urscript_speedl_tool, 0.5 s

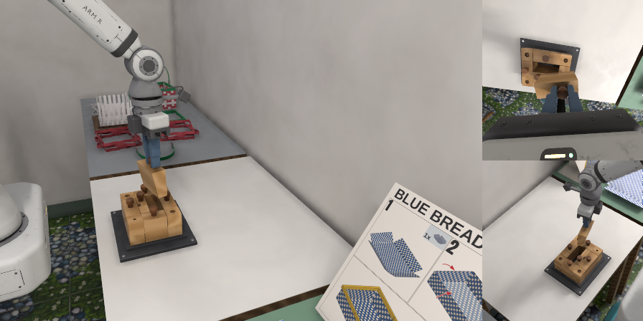R -201 353 785, 0 100 -1, 61 -1 -79, 19. Camera 579, 1 41 91, 100 -2 0

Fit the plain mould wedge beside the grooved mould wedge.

speedl(in_tool([0.011, -0.071, 0.092, 0.01, 0.00, 0.37]), a=5)
rq_move(255)
